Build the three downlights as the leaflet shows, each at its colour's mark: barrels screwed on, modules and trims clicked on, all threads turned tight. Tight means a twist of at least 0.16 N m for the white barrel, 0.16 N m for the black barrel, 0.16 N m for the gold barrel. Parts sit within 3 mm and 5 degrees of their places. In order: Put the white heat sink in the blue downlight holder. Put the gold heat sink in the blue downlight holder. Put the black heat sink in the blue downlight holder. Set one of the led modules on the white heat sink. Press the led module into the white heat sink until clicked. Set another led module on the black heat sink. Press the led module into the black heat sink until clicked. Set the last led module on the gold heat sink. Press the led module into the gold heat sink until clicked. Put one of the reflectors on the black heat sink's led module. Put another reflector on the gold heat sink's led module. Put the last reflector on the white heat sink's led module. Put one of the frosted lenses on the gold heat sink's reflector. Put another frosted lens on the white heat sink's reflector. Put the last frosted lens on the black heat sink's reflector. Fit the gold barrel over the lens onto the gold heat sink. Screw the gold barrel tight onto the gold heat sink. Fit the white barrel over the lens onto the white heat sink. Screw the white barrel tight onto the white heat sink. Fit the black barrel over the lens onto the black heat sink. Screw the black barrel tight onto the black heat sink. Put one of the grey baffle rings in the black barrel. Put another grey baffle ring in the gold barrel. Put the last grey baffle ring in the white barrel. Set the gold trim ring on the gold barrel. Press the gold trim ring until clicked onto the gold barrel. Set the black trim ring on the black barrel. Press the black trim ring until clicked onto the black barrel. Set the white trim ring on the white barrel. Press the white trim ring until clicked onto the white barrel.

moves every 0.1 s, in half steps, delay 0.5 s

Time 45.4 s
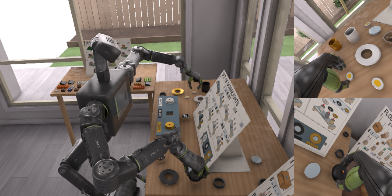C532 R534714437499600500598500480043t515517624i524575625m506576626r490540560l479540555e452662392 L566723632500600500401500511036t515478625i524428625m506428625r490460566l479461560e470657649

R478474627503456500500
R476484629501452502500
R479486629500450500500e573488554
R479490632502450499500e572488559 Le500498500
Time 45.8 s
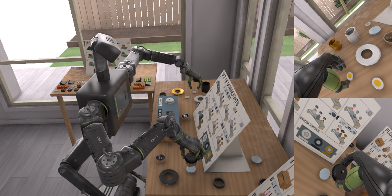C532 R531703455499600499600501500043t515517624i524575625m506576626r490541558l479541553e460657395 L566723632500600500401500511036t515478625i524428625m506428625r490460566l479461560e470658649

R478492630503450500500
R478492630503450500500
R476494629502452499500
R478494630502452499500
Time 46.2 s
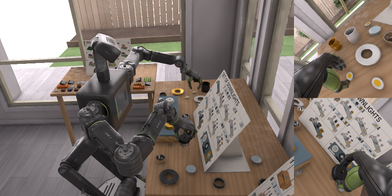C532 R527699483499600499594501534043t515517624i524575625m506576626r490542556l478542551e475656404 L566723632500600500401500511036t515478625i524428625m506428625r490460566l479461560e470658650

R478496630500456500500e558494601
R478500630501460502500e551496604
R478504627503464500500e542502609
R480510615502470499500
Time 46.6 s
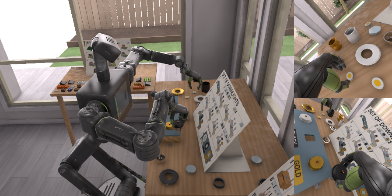C532 R523698512499600499575501566043t515517624i524575625m506576626r490542556l478542551e490655421 L566723632500600500401500511036t515478625i524428625m506428625r490460566l479461560e470657649

R482520595502478499500
R487526561502488499500
R492528528
R497516505
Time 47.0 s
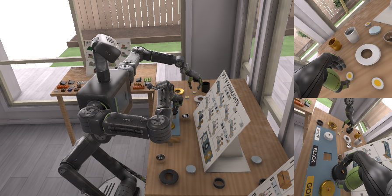C532 R518699540499600499551501586044t515517624i524575625m506576626r490542556l478542551e501655443 L566723633500600500401500511036t515478625i524428625m506428625r490460566l479461560e470658650

hold
R499498498
hold
R499498498502500499500
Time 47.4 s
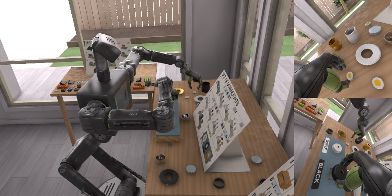C532 R516704555499600499542501591044t515517624i524575625m506576626r490542556l478542551e503658457 L566723633500600500401500511036t515478625i524428625m506428625r490460566l479461560e470658650

R499500498503500495500
R500502497503498492500
R500504497
R500506497500500497500
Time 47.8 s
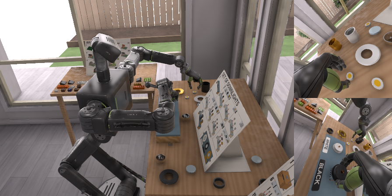C532 R516705555500600499542501591044t515517624i524575625m506576626r490542556l478542551e503659457 L566723632500600500401500511036t515478625i524428625m506428625r490460566l479461560e470658650

R499508498
R497508500
R497506500
R499506498
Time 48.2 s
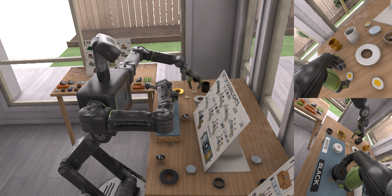C532 R516706555503600501541497591044t515517624i524575625m506576626r490542556l478542551e503660456 L566723632500600500401500511036t515478625i524428625m506428625r490460566l479461560e470658650

R499508498
R499508498
R497508500
R497508500
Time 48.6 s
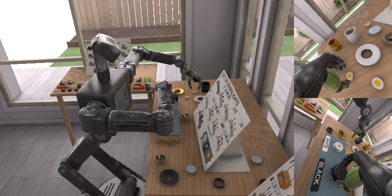C532 R516708555504600501541497591044t515517624i524575625m506576626r490542556l478542551e503661456 L566723632500600500401500511036t515478625i524428625m506428625r490460566l479461560e470658650

R497508500
R499506498
R499506498
R497506500
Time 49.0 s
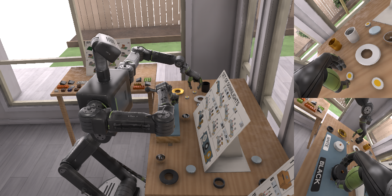C532 R516711555504600501541498591044t515517624i524575625m506576626r490542556l478542551e503662456 L566723632500600500401500511036t515478625i524428625m506428625r490460566l479461560e470658650

R497508500
R497508500t501514498i500494499m499492498r500501500
R497506500t500505500i500498500m500497500
Rt500499500i500501500m500501500r500499500
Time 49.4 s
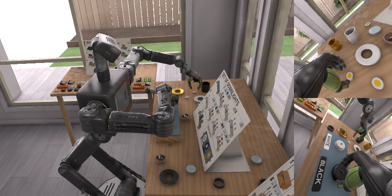C532 R516713555504600501541497591044t515517624i524575625m506576626r490542556l478542551e503664456 L566723632500600500401500511036t515478625i524428625m506428625r490460566l479461560e470658650

Rt500497500i500503500m500504500r500499500
Rt500495500i500505500m500506500
R497498497i500506500r500500503l500498504
Rt500498500i500504500r500499504l500499503
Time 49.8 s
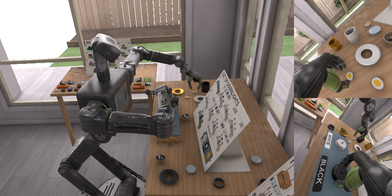C532 R516715555504600501541497591044t515516625i524575625m506576626r490542556l478542551e503665456 L566723632500600500401500511036t515478625i524428625m506428625r490460566l479461560e470658650

Rt500501500r500499507l501498506
Rl501499504
Rr500499503l500500503
Rr500500502l500500502
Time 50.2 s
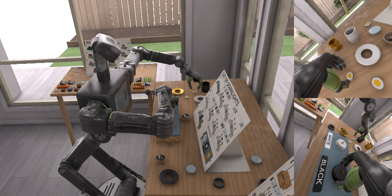C532 R516715555504600501541497591054t515511625i524580626m506581626r490541557l478541552e503665456 L566723632500600500401500511036t515478625i524428625m506428625r490460566l479461560e470658650

Rr500500502
hold
Rr500500502l501500501
Rr500500501
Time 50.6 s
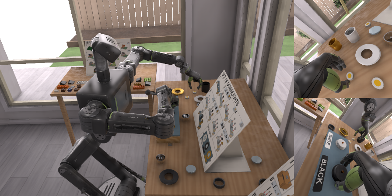C532 R516715555504600501541497591054t515512625i524581625m506581626r490540564l478540558e503665456 L566723632500600500401500511036t515478625i524428625m506428625r490460566l479461560e470658650

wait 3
L497516500
L497536500t500494500i500504500m500505500
R499498498 L499540498
L499532498t500494500i500504500m500505500
L497516497t500495500i500504500m500505500
L496504498t500496500i500504500m500505500
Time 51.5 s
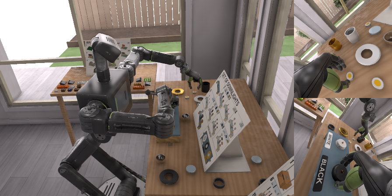C532 R516715555504600501541497591054t515512625i524581625m506581626r490540566l479539559e503665456 L566723632500600500401500511036t515478625i524428625m506428625r490460566l479461560e470658649

Lt500501500i500499500m500502500
Lt501495498i500501499m500501499l500500499
Lt501490497i499503499m500503498r500500497l500500497
hold
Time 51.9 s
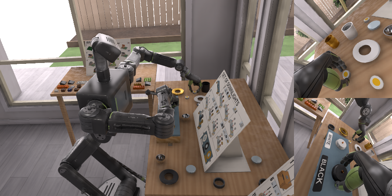C532 R516715555504600501541497591054t515512625i524581625m506581626r490540566l479539559e503665456 L566732633500600500401500511025t515472625i524432625m506433625r490460566l479461560e472658649

R499494498 L499494498r500500497l501500497
R497480497498500501500 L499484498t500493498i500504499r500500497l501499498
R498466494 L496468495r500500497l501499498
R493460477500500503500 L487450488500506500500r500500497l500500498
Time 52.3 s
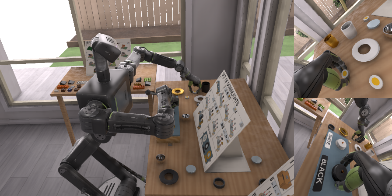C532 R516715555504600501541497591054t515512625i524581625m506581626r490540566l479539559e503665456 L566732633500600500401500511023t515471624i524433625m506435625r490460566l479461559e472658649

R488460452e494472460 L475438477500514500500r500500497l500500498
R479470418500502503500 L455434457500524500500
R472478392500502503500 L436438439500534500500t501492498i499504499r500499497l500499498
R471488377498502504500 L420448426500546500500t501491498i499505499m500504499l500499498
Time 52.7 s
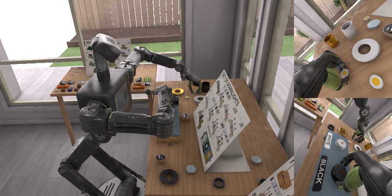C532 R516712555503600501541498591054t515512625i524581625m506581626r490540566l479539559e503663456 L566730633500600500401500511022t515470624i524433625m506435625r490460562l479460556e471658649

R470494373498502504500 L412456417500556500500t501490497m500505498
R468500371498504504500e432498384 L409464412500560500500t501489497i499506499r499499499l500499499e454506502
R468504371500504503500e418498386 L407470414498560501500e463510503
R470508370 L406474412498558501500r499499499e469508501
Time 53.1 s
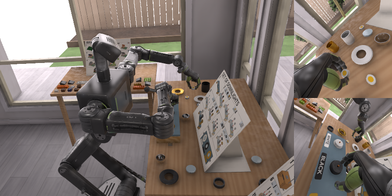C532 R514705542502600501542499591054t515512625i524581625m506582626r490540566l479539559e500659440 L560718626500600500403500524022t515470624i524433625m506435625r490460559l479460553e462657651

R468512371498502501500 L407478414500552503500r500498499
R470518373498504501500 L418484420500542503500
R472526379 L431494433498528501500
R476536396 L454508455498516501500
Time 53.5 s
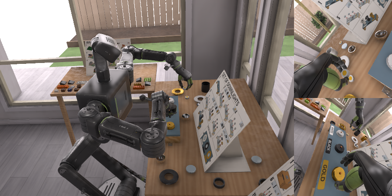C532 R507704515500600500545500590054t515512625i524581625m506582626r490540566l479539559e485659414 L541709609501600501420500560021t515470624i524433625m506435625r490459557l478458551e452657651

R480542419498502501500 L475516477
R488544450 L492512491
R493540474
R498524489
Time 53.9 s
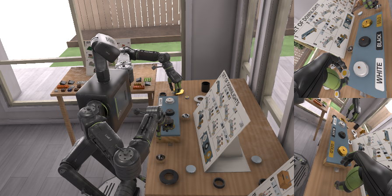C532 R501708488500600500547500588054t515512625i524581625m506582626r490540566l479539559e459662394 L523705591501600501445500583021t515470624i524433625m506435625r490457556l478458551e447657651

R502508496500500500500
R502500499 L499498498
hold
hold
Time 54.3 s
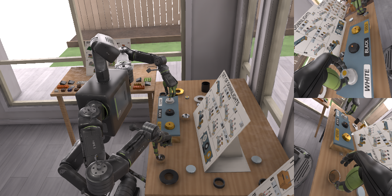C532 R498717473500600500548500588054t515512625i524581625m506582626r490540566l479539559e445665390 L518707587500600500449500586021t515470624i524433625m506435625r490457556l478458551e446657651

hold
L502500499
R503500500
hold
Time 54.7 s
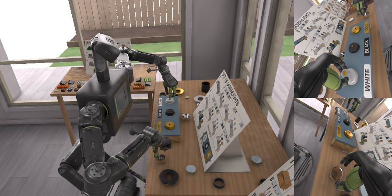C532 R498719472500600500548501588054t515512625i524581625m506582626r490540566l479539559e444665390 L518707587500600500449500586021t515470624i524433625m506435625r490457556l478458551e446657651

L502498499
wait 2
L500500500
L501502502
L503506503
